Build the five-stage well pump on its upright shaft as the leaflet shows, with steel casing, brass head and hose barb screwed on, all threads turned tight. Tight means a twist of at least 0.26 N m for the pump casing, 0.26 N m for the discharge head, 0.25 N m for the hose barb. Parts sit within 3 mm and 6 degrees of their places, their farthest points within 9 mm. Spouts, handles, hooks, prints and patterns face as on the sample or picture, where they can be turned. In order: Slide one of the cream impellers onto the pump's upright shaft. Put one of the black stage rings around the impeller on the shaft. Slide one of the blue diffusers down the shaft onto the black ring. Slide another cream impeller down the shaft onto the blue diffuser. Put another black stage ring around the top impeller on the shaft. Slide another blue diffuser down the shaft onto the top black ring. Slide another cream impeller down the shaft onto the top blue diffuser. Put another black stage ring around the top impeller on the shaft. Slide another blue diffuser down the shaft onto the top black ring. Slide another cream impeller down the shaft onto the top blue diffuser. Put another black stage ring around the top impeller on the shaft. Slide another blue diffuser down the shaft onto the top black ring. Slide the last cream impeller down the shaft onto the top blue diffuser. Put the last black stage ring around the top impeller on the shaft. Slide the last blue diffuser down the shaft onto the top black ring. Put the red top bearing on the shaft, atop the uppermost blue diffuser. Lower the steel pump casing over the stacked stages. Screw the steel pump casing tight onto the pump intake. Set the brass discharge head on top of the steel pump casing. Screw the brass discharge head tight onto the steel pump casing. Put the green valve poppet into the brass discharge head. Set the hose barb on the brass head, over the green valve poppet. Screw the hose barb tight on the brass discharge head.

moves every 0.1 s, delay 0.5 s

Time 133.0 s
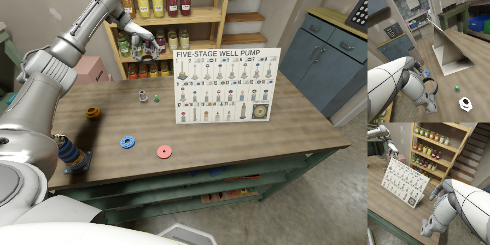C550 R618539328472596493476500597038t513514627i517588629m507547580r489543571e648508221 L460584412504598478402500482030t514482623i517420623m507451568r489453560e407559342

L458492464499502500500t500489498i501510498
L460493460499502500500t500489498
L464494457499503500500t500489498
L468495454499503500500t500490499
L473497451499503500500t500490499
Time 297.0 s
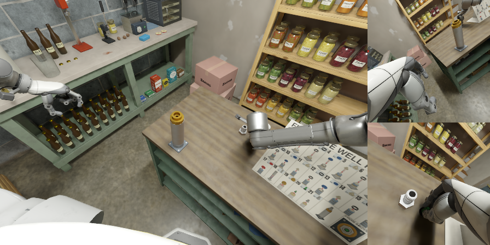C550 R593668369501600500579500561005t517538634i526559635m507559635r489543569e617564298 L385614363505600495427500431037t513486628i516412629m507453580r489457571e350553264

R460466496500497500500t501508498i499496499m499496499e486480511
R457468496500497500500t500508498r500501498e482483514
R456471496499497500500t500508498m499496498r500501498e480485514
R456472496499497500500t500507498m500496498e478484514
R456473495500497500500t500507498r500501498e475485514
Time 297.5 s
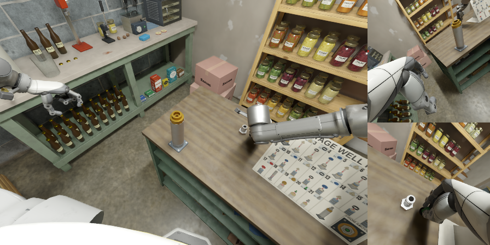C550 R588655369501600501578499563005t516538634i525559635m507559635r489544565e618554298 L385613363505600495427500431037t513486628i516412629m507453580r489457571e350552264

R455473495500497500500t500505499i500497499m500498499r500501499e473486514
R455473495500497499500t500505499r500500501e470486514
R455472496500497500500t500506498m500497499
R456473495500497500500t500506498
R456472496500498500500t500506498
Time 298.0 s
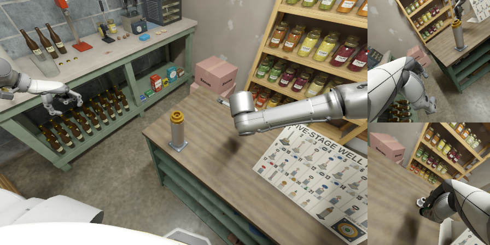C550 R565639367501600501574499567004t517539634i525559636m506558635r489545562e609544305 L385613363505600494427500431037t513486628i516412629m507453580r489457571e350552264

R455473496500498500500t500505498e466486510
R455473495500497500500t500505498e464485509
R455473495500497500500t500505499e465486507
R455473495500497500500t500506499e464489506
R455475495500497500500t500506499e462491505
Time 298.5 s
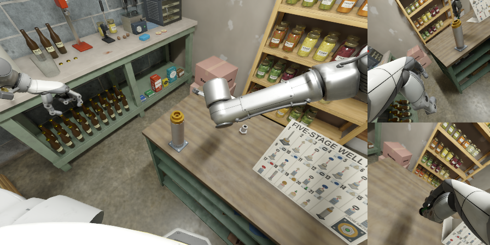C550 R541625365501600501570498571004t517538634i526559636m507559636r489546562e595536311 L385613363505600494427500431037t513486628i516412629m507453580r489457571e351552264

R455478495500497500500t500506498e462490503
R458486495500496500500t500507498i499497499
R464496496501496500500t500507498i499496499m500496498
R475505497501497500500t500508498r500501499
R488511498t500508498
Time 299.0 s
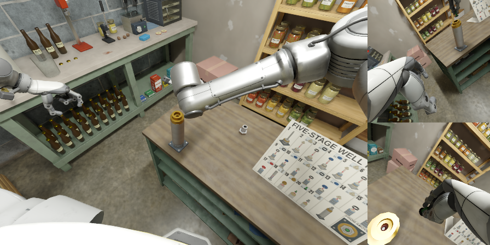C550 R516611363502600501567498574005t516538634i526559636m507559636r489546562e577529315 L385613363505600494427500431037t513486628i516412629m507453580r489457571e351552264

R497510498500499501500t500508497
R501505498500499501500t500508497i499496498m499496498r500500499
Rt500507497
Rt500507498
Rt499506499i499497499m500497499
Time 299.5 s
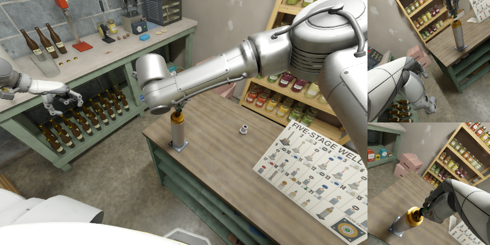C550 R496606362503600502562497578004t517538634i526559636m507558636r489546562e560528317 L386613363505600495427500431037t513486628i516412629m507453580r489457571e351552264

R500499499501500499500t499505499i499498499m500498499r500500501
R500499499502500496500t499505499r500499502
R500501498502500496500t499505498
R500503498501500498500t499505498
R501504498t499505498
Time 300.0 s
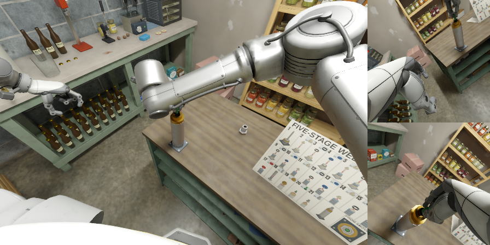C550 R494609362502600502561498579004t517538634i526559635m506558635r489546560e559530317 L385613363505600495427500431037t513486628i516412629m507453580r489457571e351552264

R501504498t499505499r500500501
R501504498t499505499
R501503498t499505499
R501503498t499505498
R500504499t499505498
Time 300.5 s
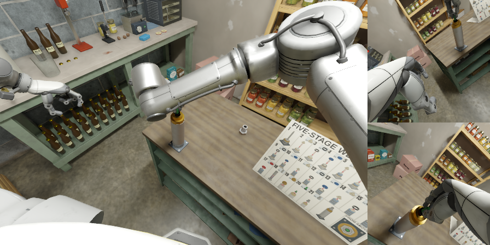C550 R494610362506600504561493579005t517538634i525559635m507558635r489545562e557530317 L385613363505600495427500431037t513486628i516412629m507453580r489457571e351552264

R501504499t499505499
R501503499t499505499
R501502498t499505499
R501501498t499505498
Rt498505498
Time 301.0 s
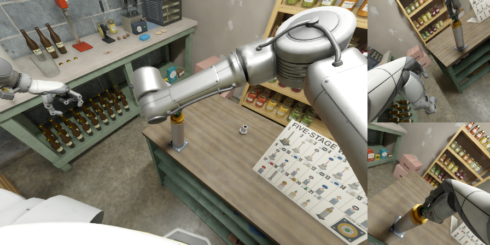C550 R494612362506600504561493579005t517538634i525559635m507558635r489545563e557532317 L385613363505600495427500431037t513486628i516412629m507453580r489457571e351552264

Rt498505499
Rt498505499
Rt499503500i500499500m500499500
Rt500500499i500499500m500499500
Rt500499500i500501500m500501500
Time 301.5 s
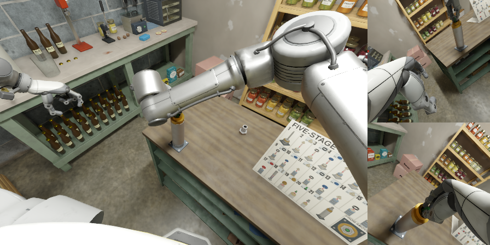C550 R494614362506600504561493579005t517538634i525559635m507558635r489545563e556533317 L385613363505600495427500431037t513486628i516412629m507453580r489457571e351552264

hold
Rt500499500i500502500m500502500
Rt500499500m500502500
Rt499495500i500506500m500506500
Rt499493500i500509500m500510500r500499504
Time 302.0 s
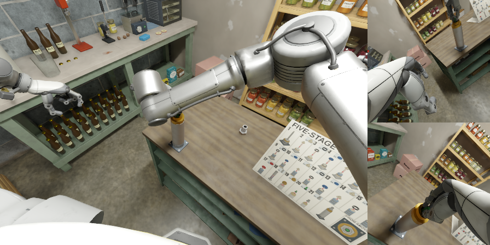C550 R494614362506600504561493579005t516538634i526560636m507559636r489545563e556533317 L385613363505600495427500431037t513486628i516412629m507453580r489457571e351552264

Rr500499505
Rt500498500r500499506
Rr500499504
Rr500499503
R501495499
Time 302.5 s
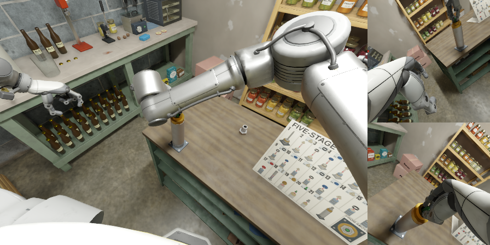C550 R494614362506600504561493579011t516535634i526563635m507562635r489545563e556533317 L385613363505600495427500431037t513486628i516412629m507453580r489457571e351552264

R501487499
R506479499500501500500t499497500i500503500m500503500e502486498
R515474501500503500500t499493500i500507500m500507500e510481497
R528482504500505501500t498490500i500510500m500510500
R541499507500506501500t498489500i500511500m500511500
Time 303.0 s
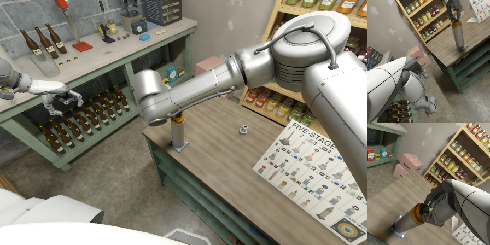C550 R494614362506600504561493579024t515531634i526571635m507571636r489543570e556533317 L385613363505600495427500431037t513486628i516412629m507453580r489457571e351552264

R549515509499506501500t499491500i500509500m500509500
R550521509499505501500
R548523508500505501500e532511497
R547523508500505501500i500501500e530511496
R547524508500504501500e530513495
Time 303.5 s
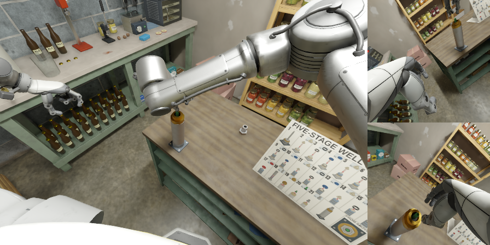C550 R500605363506600504564494576037t514524634i526577635m507577636r489543571e562526316 L386613363505600495427500431037t513486628i516412629m507453580r489457571e351552264

R548524508500504501500
R548524508500505501500
R548524508500505501500
R548524508500504500500e522515493
R547524508500504500500e522515492
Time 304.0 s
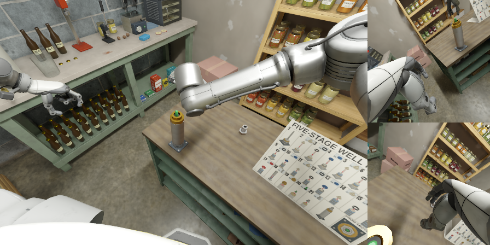C550 R526616368504600502572496570054t513516634i526586635m507586636r489543571e581532315 L385613363505600495427500431037t513486628i516412629m507453580r489457571e351552264

R547524508501504501500e519517492
R546526508500505501500e519516492 Le501500502
R545527508500505501500e514518493
R542528508501505501500
R536533505500504500500
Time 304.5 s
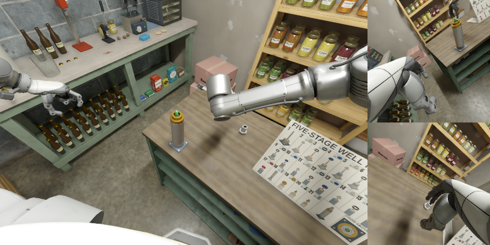C550 R551630374502600501577498564055t513515634i526586635m507586636r489543571e596540311 L385613363505600495427500431037t513486628i516412629m507453580r489457571e350552264

R526531503500504500500
R515527502501503501500
R507520500501502501500
R503512499501502500500
hold
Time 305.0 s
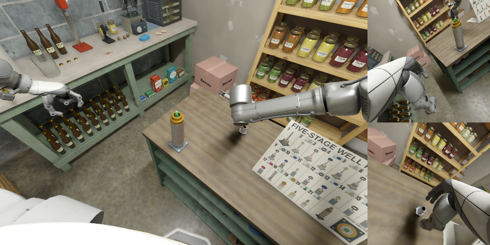C550 R575645379501600500582499557055t513515634i526586635m507586636r489543571e606550306 L385614363505600494427500431037t513486628i516412629m507453580r489457571e350553264

R500500499
hold
hold
hold
R500507498500499500500e495502502
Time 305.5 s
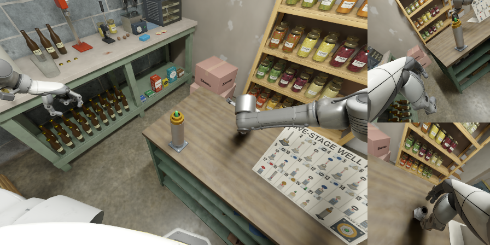C550 R583658380500600500585500552055t513515634i526586635m507586636r489543571e607560305 L385614363505600495427500431037t513486628i516412629m507453580r489457571e350553264

R500514498e493510503
R501517499500499500500e493515502
R501516499e493514501
R501517498
R501517498500500500500t500502500i500498500m500498500
R500512498t500505500
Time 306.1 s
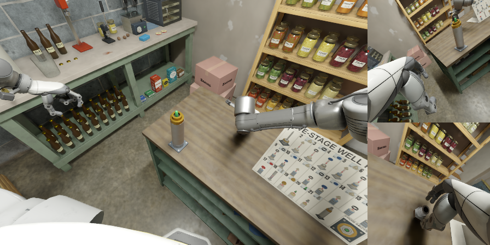C550 R583661380500600500585500553055t513515634i526586635m507586636r489543571e606560306 L385613363505600495427500431037t513486628i516412629m507453580r489457571e350552264

R501506499t500502500
R501502499t501504500i500496500m500496500
R501501499t501504500i500495500m500494500
Ri500495500
Rt501504500i500495500m500494500
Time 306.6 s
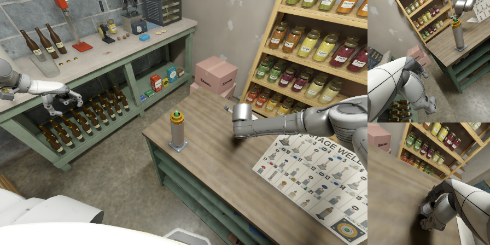C550 R583670380500600500585500553053t513516634i526585635m507585636r489543571e603567306 L385613363505600495427500431037t513486628i516412629m507453580r489457571e350553264

Rt501504500i500495500m500494500
Rt501504500i500495500m500494500
Rt500499500i500495500m500494500
Rt500501500i500499500m500498499
Rt501511498i499496499m500496498r500500499
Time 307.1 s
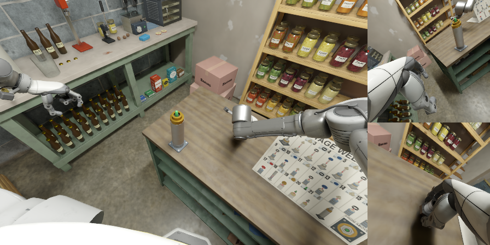C550 R583671380500600500585500553041t514522634i526579636m507579636r489543571e602569305 L385613363505600495427500431037t513486628i516412629m507453580r489457571e350553264

Rt502521495i499494498m500493497r500500497
Rt502525493i499489497m500490496
Rt502523494m500489496r500500497
R500498498t502523494i498488497m499488496r500500497
R500491498t502522494r500500497
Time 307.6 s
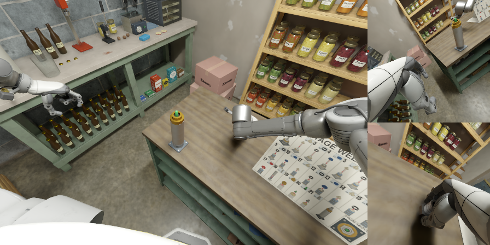C550 R583671380500600500585500553035t514522634i526574636m507573636r489543571e602569305 L385613363505600495427500431037t513486628i516412629m507453580r489457571e350553264

R500483499500498500500t502523494r500500497
R495474498500493500500t502523494r500501497e507479501
R488467496500488500500t502523494r500501497e509473501
R477462494500484500500t502523494e507469501
R468461492500483501500t502523494r500501498
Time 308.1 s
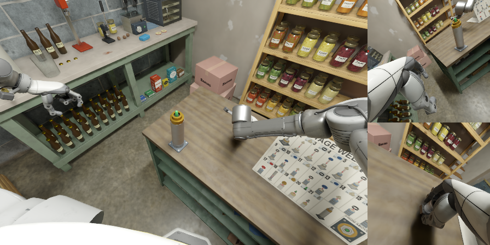C550 R583671380500600500585500553031t515526634i526573635m507573635r489543566e602569305 L385613363505600494427500431037t513486628i516412629m507453580r489457571e350553264

R462463491500484501500t501523494
R459466490500484500500t501523494i499489497r500501499
R458467490500485500500t501523494r499502499e491476506
R458468490499485501500t501523494e489474506
R458468490499485501500t501523494e487477506
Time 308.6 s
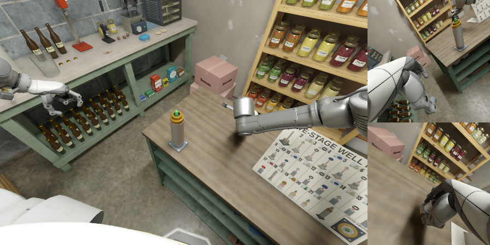C550 R575655379500600500573500569031t515526634i525573635m506573635r489544562e607557305 L385613363505600494427500431037t513486628i516412629m507453580r489457571e350553264

R457468490500486500500t501523494e486480506
R457468489500486500500t501523494e484480506
R457468489500485501500t501523494e484479505
R458468490500485501500t501523494e482480505
R459468490500486500500t501523494e480479505
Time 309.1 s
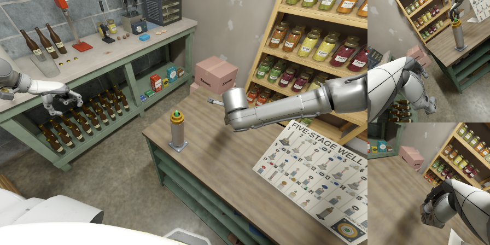C550 R553638374500600500550500587031t515526634i526573635m506573636r489547560e605543307 L385613363505600494427500431037t513486628i516412629m507453580r489457571e350552264

R458468490500486500500t501523494e480478504
R458468490500485500500t501523494e478481504
R457469489500485501500t501523494e479481503
R457471489500484501500t500523494e477483503
R459476490500483500500t500523494e479488503
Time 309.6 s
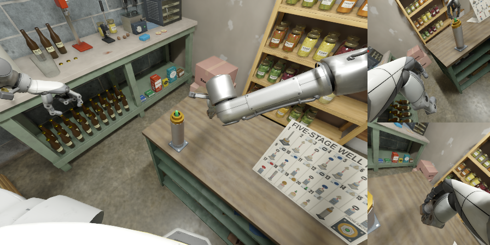C550 R529621369500600501525499597031t515526634i526573635m506573636r488547560e598532309 L385613363505600494427500431037t513486628i516412629m507453580r489457571e351552264

R463483491500483500500t500523494e481492503
R472493493500485501500t500523494e486499503
R482504494500487501500t500523494e491507504
R491510496500490501500t500523494
R497511497500493501500t500523494m500488496
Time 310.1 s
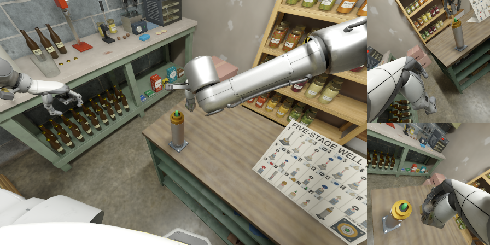C550 R506606364500600501496499600031t515526634i526573635m506573636r488547560e587520311 L385613363505600494427500431037t513486628i516412629m507453580r489457571e351552264

R500507498t500523494
Rt500523493
Rt500523493
Rt500523493
Rt500523493
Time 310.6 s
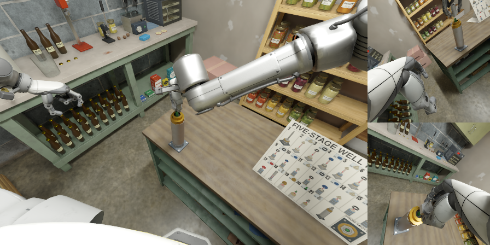C550 R494606362500600500473500596031t515526634i526573635m506573636r488547560e582520312 L385613363505600494427500431037t513486628i516412629m507453580r489457571e351552264

R502499499501500500500t500523494
Rt500522494
R501501498501500499500t500522494
R501502498t500523493
R500503498t500523493
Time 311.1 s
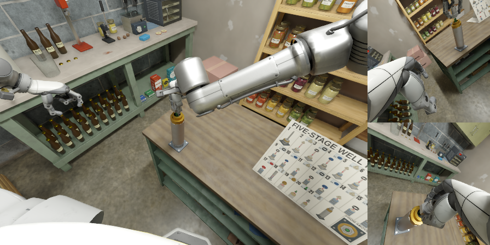C550 R494607362500600500471499596031t515526634i526573635m506573636r488547560e582522313 L385613363505600495427500431037t513486628i516412629m507453580r489457571e351552264

R501504499t499523493
R501504499t499522494
R501503498t499522494
R501503498t499522494
R500503498t499523494
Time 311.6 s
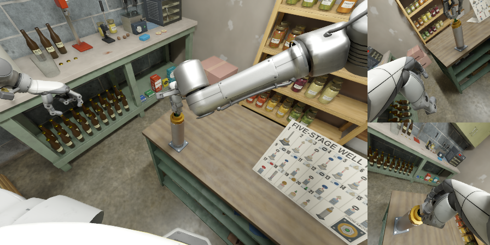C550 R494609362501600502471499596031t515526634i526573635m506573636r488547560e582523313 L385613363505600495427500431037t513486628i516412629m507453580r489457571e351552264

R500503498t499523494
R501504498t499523493
R501504498t499523493
R501503498t499523493
Rt499523493
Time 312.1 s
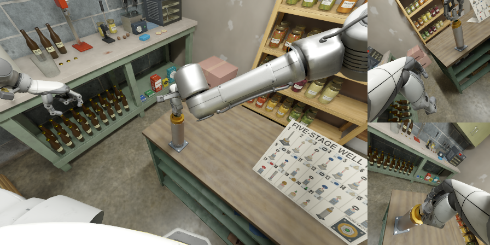C550 R494611362501600502471499596031t515526634i526573635m506573636r488547560e582525314 L385613363505600495427500431037t513486628i516412629m507453580r489457571e351552264

Rt499522494
Rt499522494
Rt499522494
R501499498500502500500t499521494
R501499499500514500500t498520495i499490498m500489496e486500503
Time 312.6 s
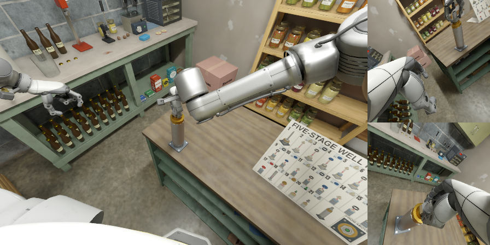C550 R494614362500600502471499596031t515526634i526573635m506573636r488547560e582528314 L385613363505600494427500431037t513486628i516412629m507453580r489457571e351552264

R501499499500529500500t498518495i499491498
R500499499501543500500t498518496m500490496e462502506
R500499499501551500500t498517496i498492498
R501499499500554499500t498517496m500491497e448510505
R501499499500555499500t498517496i499493498
R501499499500556499500t498517496m500492497e449515500
R501499498500554499500t498517496
